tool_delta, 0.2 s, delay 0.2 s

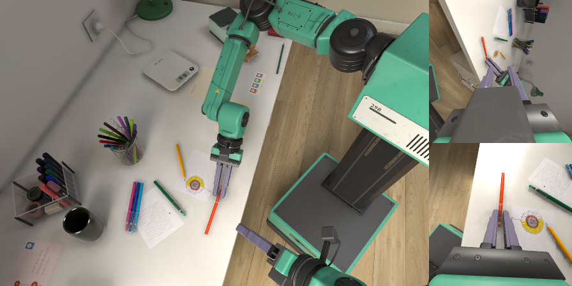R -26 785 309, -20 76 -61, -95 0 32, 11. L 39 631 156, -59 54 61, -59 -80 13, 32. Camera 800, -4 86 52, 100 5 0

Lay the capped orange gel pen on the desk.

R499500500500499500511 L500500500
